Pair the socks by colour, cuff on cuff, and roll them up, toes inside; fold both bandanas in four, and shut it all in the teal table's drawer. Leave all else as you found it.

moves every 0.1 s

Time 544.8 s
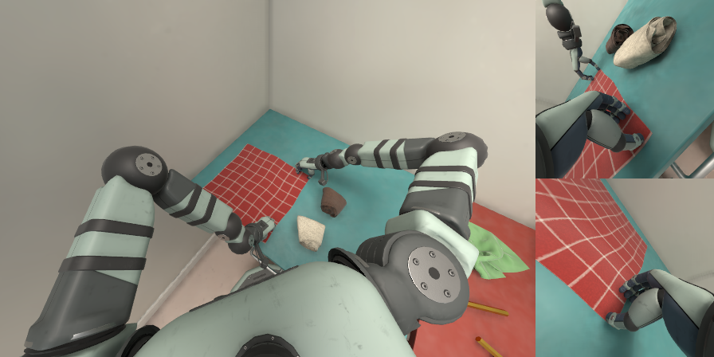C558 R541671359500600500420500559038t512514604i518564606m503565605r490565602e597574309 L500670297500600500438500422038t513486604i518436605m503435605r490434602e443565292 E480558

R499502499 L499502499
R500502499
R500503499
Rt500501500
Rt501502501i500501500
R500502499i500502500 Li500498500
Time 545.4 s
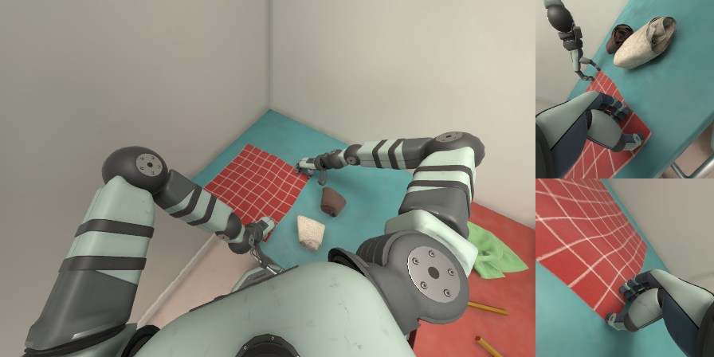C558 R540671360500600501420500559039t512513604i518564605m503565605r490565602e597574310 L500670297500600500438500422038t513486604i518436605m503435605r490434602e443565293 E480558

hold
Ri500501500
Rt501503500 Li500498501
hold
Ri500499500
Rt501504500i500498500m500499500r500498500 Lt500498500i500501500m500501500r500502500
Rt500506500i500495500m500495500r500495500 Lt500495500i500505500m500505500r500505500
R501502498i500495500r500495500
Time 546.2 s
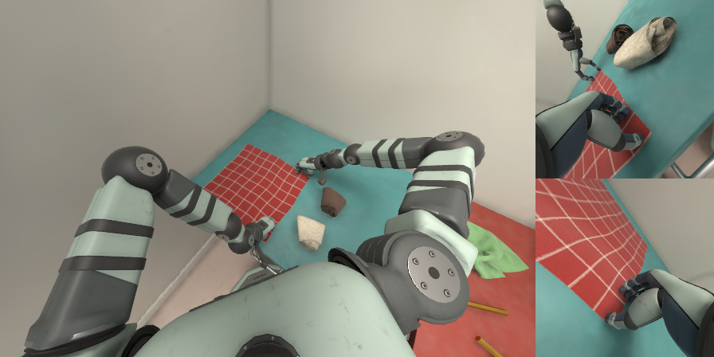C558 R540671360500600500420500559038t512513605i518563605m503563605r490563602e597574311 L500670297501600500438501422036t513485604i517437605m503436605r490436602e443565293 E480558

Ri500495500m500495500r500494500 Lt500495500i500505500m500505500r500505500
R500501499t500506499i500495500m500495500r500494500 Lt500496500i500506500m500505500r500505500
Rt500506499i500495500m500495500r500494500 Lt500496500i500506500m500505500r500505500
Rt500506500i500494500m500495500r500494500 Lt500496500i500506500m500505500r500505500
Rt500505500i500494500m500495500r500494500 Lt500496500i500507500m500505500r500505500
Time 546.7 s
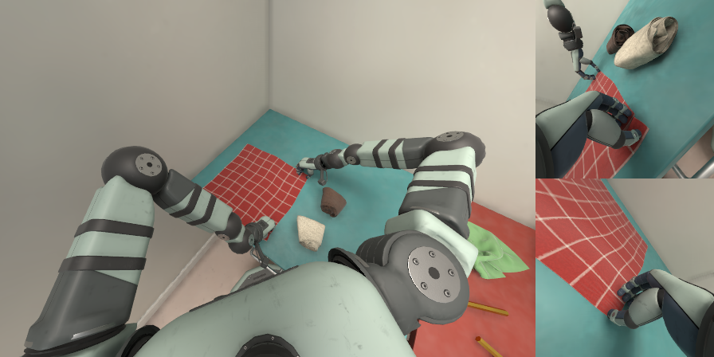C558 R540671359500600500419500559024t513519604i518556606m503555605r490554603e597574310 L500670297501600500438501422024t513479605i518441606m503444605r490444602e443565292 E480558

Rt500504500i500494500m500495500r500494500 L498502497t500496500i500502499m500505500r500505500
R500502499t500506500i500494500m500495500r500494500 Lt500496500m500505500r500505500
R500502499i500494500m500495500r500494500 Lt500496500m500505500r500505500
Rt500506500i500494500m500495500r500494500 Lt500495500m500505500r500505500
Rt500506500i500493500m500495500r500494499 Lt500495500i500501500m500505500r500505500
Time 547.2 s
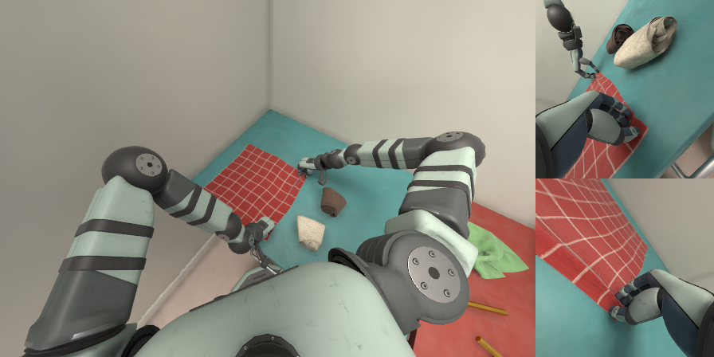C558 R540671360500600501419500559011t513524605i518547606m503548605r490545603e597574310 L500670297500600500438500422015t513473605i518440605m503452605r490451602e443565292 E480558

Rt500507500i500493499m500495500r500494499 Lt500495500i500501500m500505500r500505500
Rt499507499i500493498m500495500r500495500 Lt500495500m500506500r500505500
Rt499508499m500495500 Lt500495500m500506500r500505500
Rt499507500m500495500 L499503498t500495500m500506500r500505500
R500501499t500505498i499498499m500499499 Lt500494500i500499500m500500499r500505500
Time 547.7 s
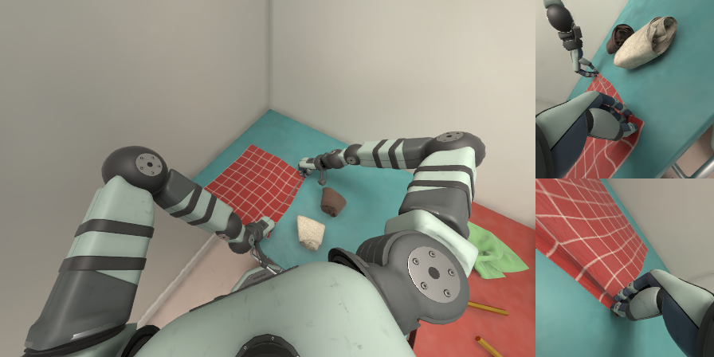C558 R540671360500600500419500559000t513530605i518542605m503541606r490539603e597574310 L500670297500600500438500422006t513468605i517441605m503458606r490458603e443565292 E480558

Rt500513496i499493498m500497498 L498502498t500494499
Rt501520492i498489495m501495497 Lt500492499
Rt502521492i498488495m501494498 Lt501493497i500504499m500505498r500495499
R501502499 Lt501487495i500508499m500508498
Rm500494497 Lt502482492i500512498m501511497r500497499
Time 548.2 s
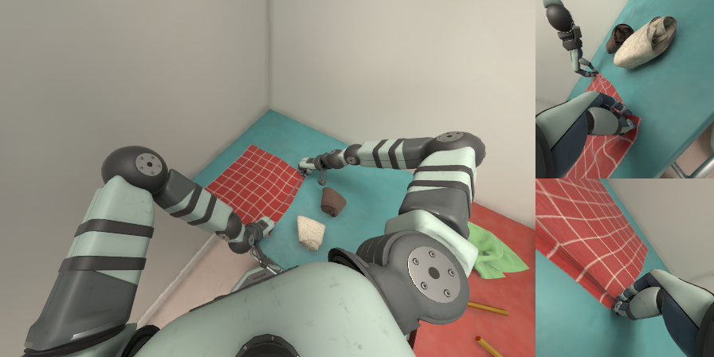C558 R540671359500600500419500559000t512531605i514542605m504540605r490539603e597574310 L500670297500600500438500422000t514461604i518444605m503456606r490458602e444565292 E480558

hold
hold
Lm501509496
L499502497
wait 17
R502499498 L500499497499501500500e497502500
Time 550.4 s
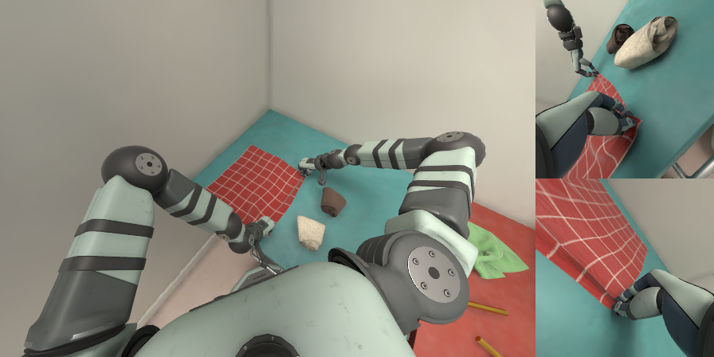C558 R540671359500600500419500559000t512531605i514542605m504540605r490539603e597574310 L500670297500600500438500422000t515460604i518447605m503457607r490457602e444564292 E480558

R502496497 L502497498499502500500e495502500
R501494496500501500500 L503495498e494502500
R500492495 L502493499500502500500e493499499
R500491494 L503492499e496496499
R500491494500500499500 L503492499500502500500e498494499
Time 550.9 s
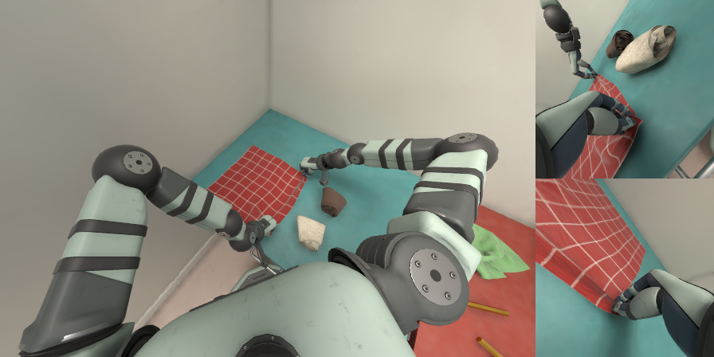C558 R541668357500600500420500560000t512531605i514542605m504540605r490539603e600572307 L501667297500600499435499424000t515459604i518447605m503457607r490457602e441564292 E480558

R503488494499500498500 L505488497499501499500e499492499
R506484493497500497500 L506485494498500497500
R507482493497500497500 L508483493498500496500
R508482493497500496500 L508483493497500496500
R508482492497500496500 L507483493497500497500
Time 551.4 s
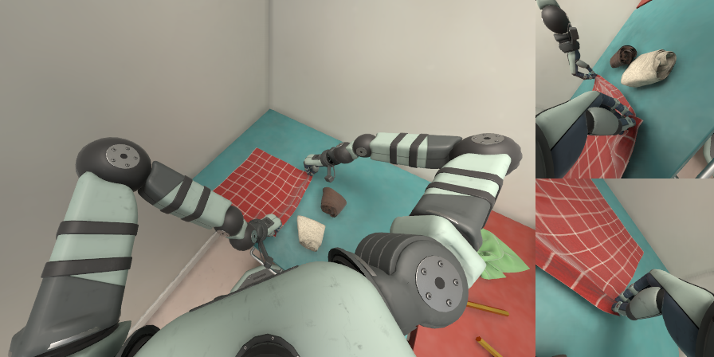C558 R545659354506600496420508560000t512531605i514542605m504540605r490539603e603569303 L505658294506600495435500424000t515459604i518447605m503457607r490457602e440559291 E480558

R507482493497500496500 L507483493497500497500
R508483493497500496500 L508483492497500496500t500485494
R507483493498500497500 L508484493498500496500
R504489495499500498500 L504490496499500498500i499506498
hold
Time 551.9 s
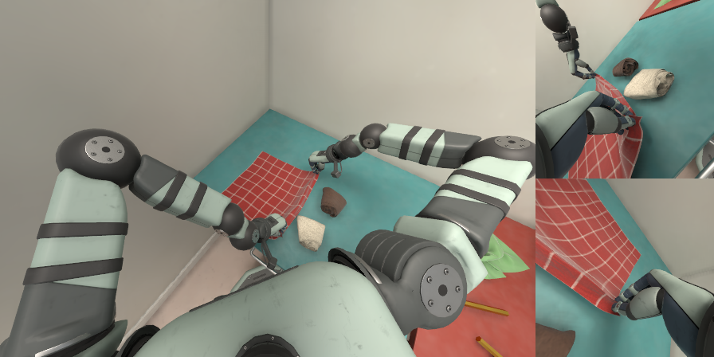C558 R548652351511599492421514559000t512531605i514542605m504540605r490539603e606567299 L509651291511599491434500424000t515458604i518446605m503457607r490457602e439553290 E480558

hold
L499500499
hold
hold
hold
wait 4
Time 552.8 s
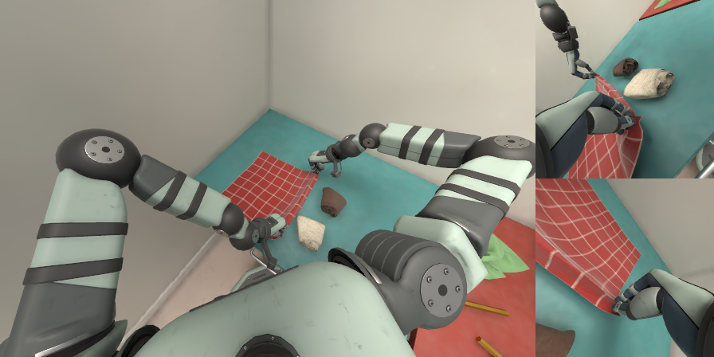C558 R548652351511599492421514559000t512531605i514542605m504540605r490539603e606567299 L509651291511599491434500424000t515458604i517446605m503457607r490457602e439553289 E480558

R502488496498500498500 L502489497498500497500
R504478494496500495500 L505479495497500495500
R504474493496500494500 L506475494497500495500
R505474493496500494500 L506476494496500495500
R506474493496500495500 L507475494496499494500
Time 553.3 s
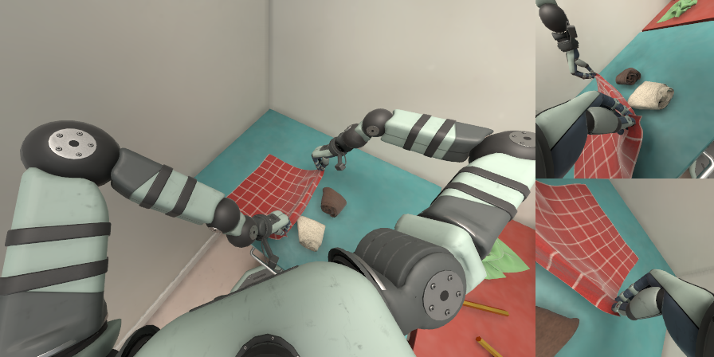C558 R551642349519597486422524558000t512531605i514542605m504540605r490538603e606563299 L512641289518597486435501424000t515458604i517446605m503457607r490457602e435547287 E480558

R505475493495500495500 L507476494496499494500
R505474493495500494500 L506476495496500494500e487492494
R504476494496501495500 L505477495496500495500e487493494
R502484496498500497500i502487495 L503485496498500497500e493495496
Le498499499
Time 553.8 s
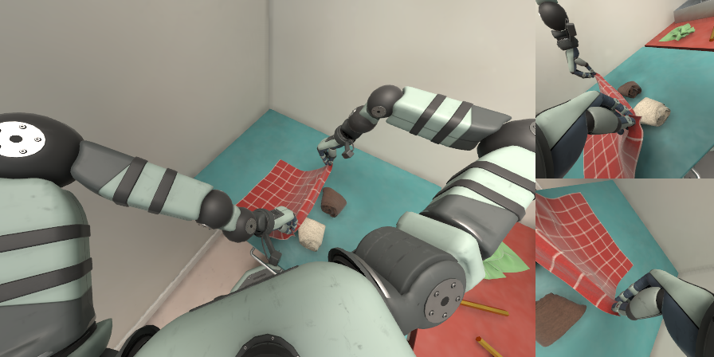C558 R554630346527594480425534556000t512531605i515542605m504540605r490539603e605557299 L515629287527594480435502424000t515458604i517446605m503457607r490457602e431542284 E480558

hold
Rt502521492
hold
hold
hold
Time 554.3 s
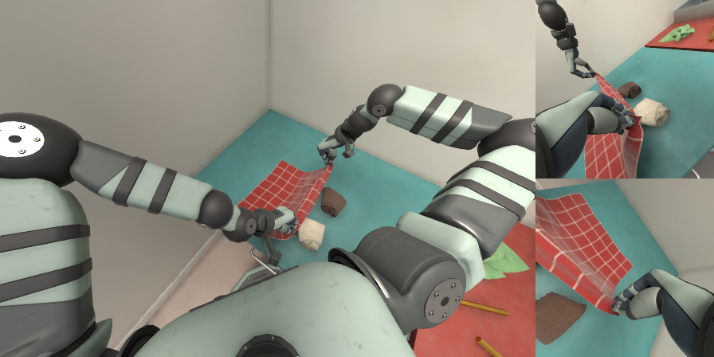C558 R554630346527594479425534556000t513531605i516542605m504540605r490539603e605557299 L516629287527594480435502424000t515458604i517446605m503457607r490457602e430542284 E480558

R499499498
hold
hold
R499500500500500499500 L498500500500500499500
R495507503498500497500 L491505505498500498500
R490513507497500496500 L484510511497500496500
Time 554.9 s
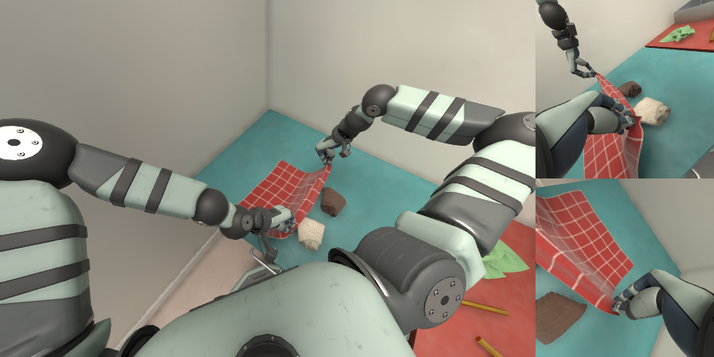C558 R552632348530593478426537556000t513531605i516542605m504540605r490538603e602556302 L513631289529593478435502424000t515458604i517446605m503457607r490457602e427544284 E480558

R486516509497500495500 L479512515497500495500
R486517509497500495500 L479512514497500495500
R489517508496500495500 L481512513496500496500
R489516508496500495500 L482512513496500496500
R486513510497501495500 L480510515497500495500
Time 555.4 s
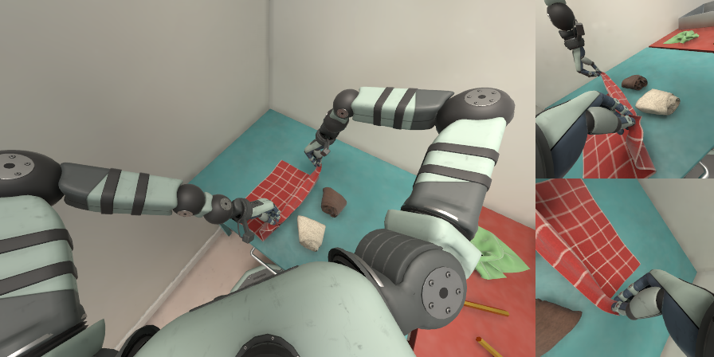C558 R547641353538588471430548552000t513531605i516542605m504540605r490538603e589553313 L503638297537589472435503424000t515458604i517446605m503457607r490457602e412555281 E480558

R482510512497501494500e465504522 L477509517496500494500
R480509513497501494500 L475509518496500494500
R480509513497501494500 L475510519496500495500
R481509513497501493500 L477509518496500495500
R482509513496501493500 L478510518496499494500
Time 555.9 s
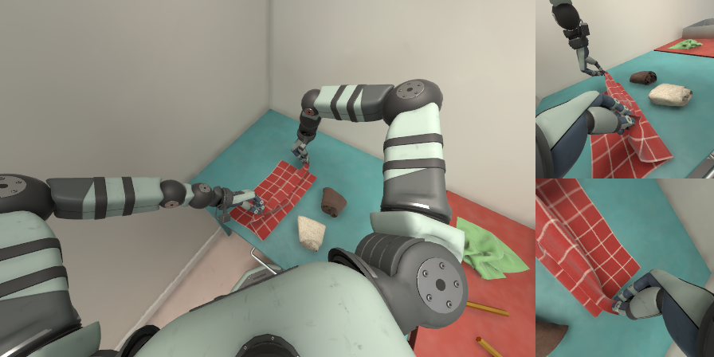C558 R537647360548580464438560550000t513531605i516542605m504540605r490539603e568555323 L490643308546582466436504424000t515458604i517446605m503457607r490457602e403563276 E480558

R484512511496501494500 L480513516496499495500
R485515510497501494500 L481517514496500495500
R486517510498501494500 L483518514497500495500
R486517510497501494500 L483519514497500495500
R486517509497501494500 L483519514497500495500
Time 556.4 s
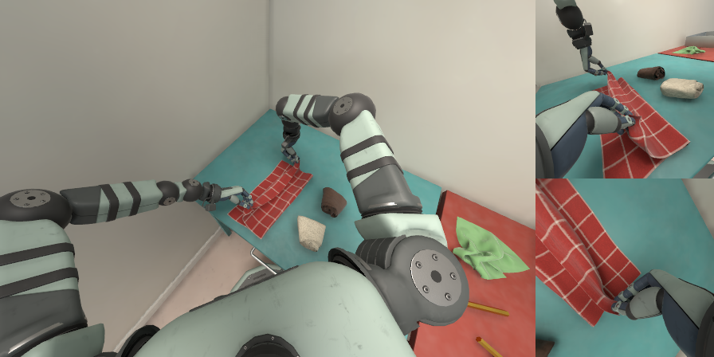C558 R529656367556571458447570547000t513531605i516542605m504540605r490539603e545564328 L479653316553575460436505423000t515458604i517446605m503457607r490457602e401573275 E480558

R486518509497501494500 L483519514497500495500
R489519508497501495500 L486520511497500496500
R490518506498501496500 L489521509497500496500
R491517506499500496500 L491522508497499496500
R492515505498499496500 L492520507498499497500
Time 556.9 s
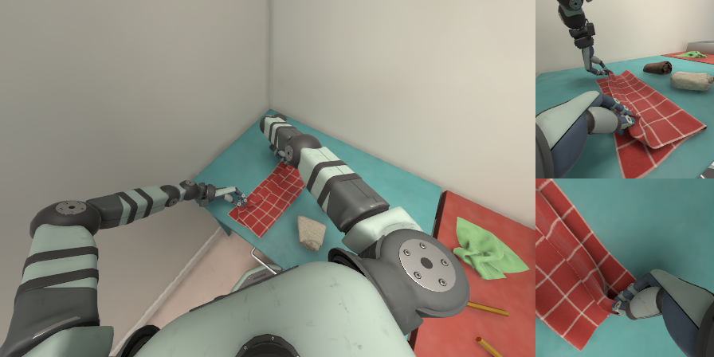C558 R524666372562563454454577544000t513531605i516542605m504540605r490539603e523587322 L473664322559568456437505423000t515458604i517446605m503457607r490457602e404586276 E480558

R496509500498499497500 L495513504499500498500
hold
R502498498500500500500
L501499498
hold
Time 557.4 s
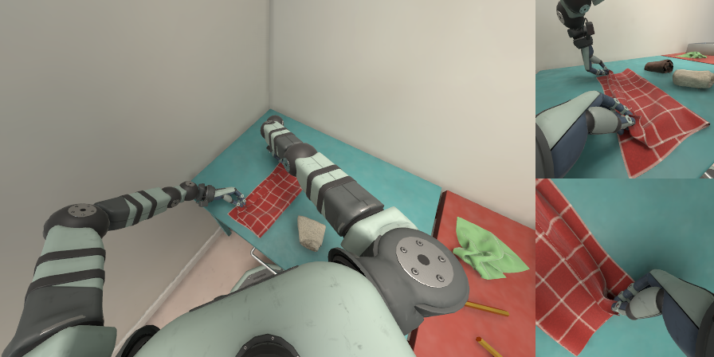C558 R523667372564561453455579542000t513531605i516542605m504540605r490538603e522593320 L472666323560567456437506423000t515458604i517446605m503457607r490457602e405590276 E480558

Rt502520492i500488495m500495497
R502497498501501502500t501514495i501494498m500500499r499504500
R501496498503501504500t500501498i501507501m500509500r499511500e501490503
R501495498503500504500t500493499i500513500m500515500r499515500e502484505
R500494498503500504500t500491500i500515501m500514500r500511500e504483506
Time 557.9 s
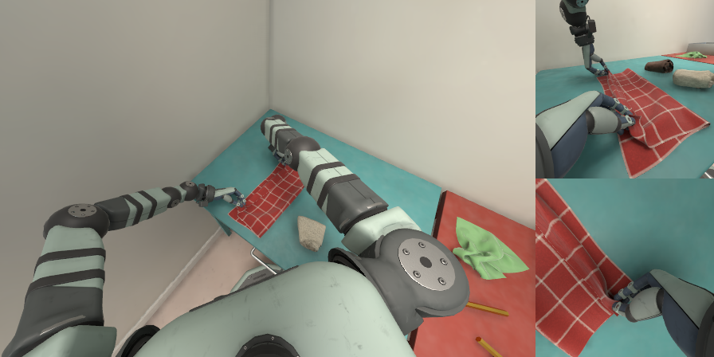C558 R523667373560566455452575545007t513530604i518548606m503550605r489550602e523589322 L471667323560567456437506423000t515458604i517446605m503457607r490457602e405590276 E480558

R497495500504500505500t500490500i500514499r501509500e505487505
R495495502505500506500t500495500i500506499e506489505
R494496503505500506500i500501499m500501500e506491505
R494495504504500506500
R494496503504500506500i500499500
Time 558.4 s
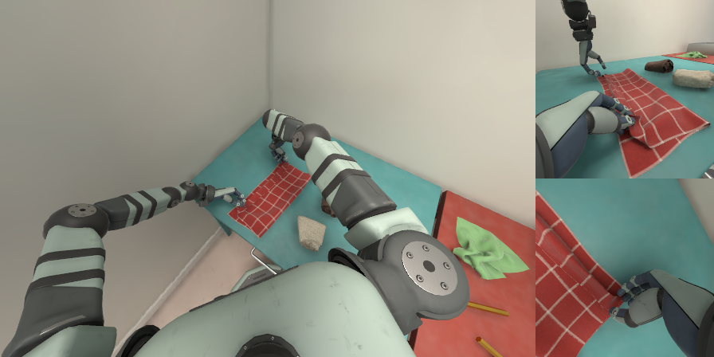C558 R519665376552575460444566550021t513523604i518556605m503556605r490556602e527581324 L472667323560567456437506423000t515458604i517446605m503457607r490457602e405590276 E480558

R494495502505501506500
R495492501507501508500
R494487501508502509500
R494484501509502510500
R494485500509502510500
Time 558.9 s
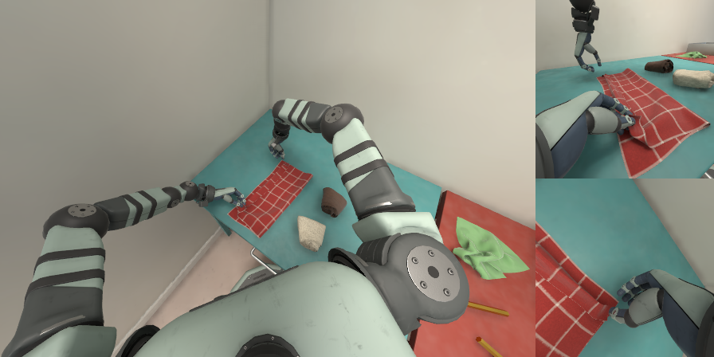C558 R514660378538588471436548560021t513522604i518556605m503556605r490556602e542571328 L471667323560567456437506423000t515458604i517446605m503457607r490457602e405590276 E480558

R496490499505501506500
hold
hold
R499500498500500500500
hold
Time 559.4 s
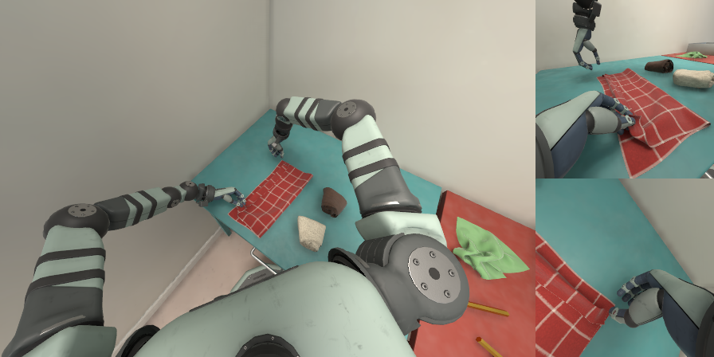C558 R513659378535590473435544562021t513522604i518556605m503556605r490556602e547568328 L472667323560567456437506423000t515458604i517446605m503457607r490457602e405590276 E480558

R501499498
hold
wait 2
R501499498
R501499498
hold
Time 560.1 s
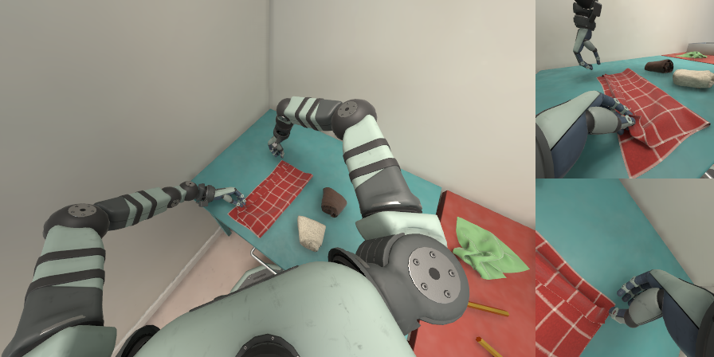C558 R514658378535590473435544562021t513522604i518556605m503556605r490556602e548568328 L471667323560567456437506423000t515458604i517446605m503457607r490457602e405590276 E480558

hold
R505500496504499506500t500496500i500504500m500504500r500505500
R509501493509498511500i500505500m500505500
R513500492511498514500
R512499493510498514500
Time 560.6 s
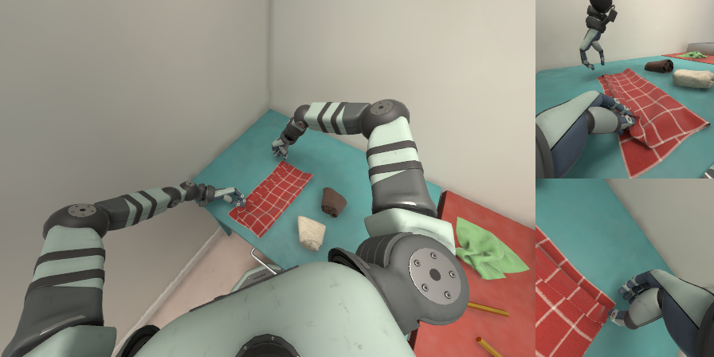C558 R517659375520597486427525564029t512519604i518560605m503560605r490561602e563567326 L471666323560567456437506423000t515458604i517446605m503457607r490457602e405590276 E480558

R511501493510498514500
R509502492510497513500
R510501492510497513500
R510501492510497514500
R511502492510498514500
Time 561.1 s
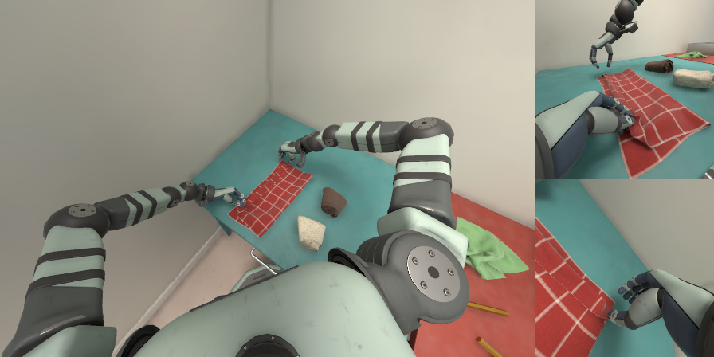C558 R521660372495600505422493562030t512519604i518561605m503561605r490561602e585572318 L471667323560567456437506423000t515458604i517446605m503457607r490457602e405590276 E480558

R511502493510498513500
R510502492510498513500
R509503492510497514500
R506505494509498513500
R504507497509500511500
